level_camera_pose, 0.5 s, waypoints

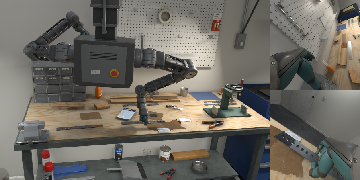R 112 840 1621, 0 100 1, 18 2 -98, 18, tips 17 25 107, 17 70 108, 6 45 63, -10 42 56. L -352 395 1977, 0 100 0, -52 0 -85, 96, tips 15 12 123, 21 -106 124, 4 -106 125, -13 -107 122. Base. Camera 877, 2 35 94, 100 -6 0
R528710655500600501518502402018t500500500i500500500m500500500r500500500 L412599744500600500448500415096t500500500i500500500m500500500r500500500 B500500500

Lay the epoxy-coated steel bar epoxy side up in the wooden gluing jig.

R519706700498600509520509402002t501511495i502490496
